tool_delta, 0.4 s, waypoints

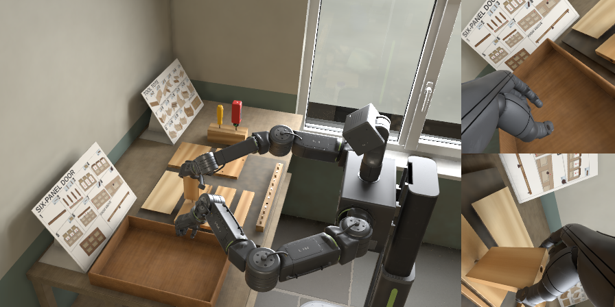R -140 1161 1437, 15 85 50, -96 0 28, 41, tips 12 2 105, 12 74 105, 5 38 53, -8 36 47, -19 35 43. L -135 1172 1141, 0 100 -1, 96 -1 -28, 14, tips 13 -21 104, 13 -58 106, 5 -36 63, -9 -34 56, -18 -33 50. Base. Camera 2134, 1 58 81, 100 -2 0

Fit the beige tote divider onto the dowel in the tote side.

R503500506500500500480t506558479i508445474m500500501r500501500l500500500 L500500500500500500499t500500500i500500500m500500500r500500499l500500500 B500500500
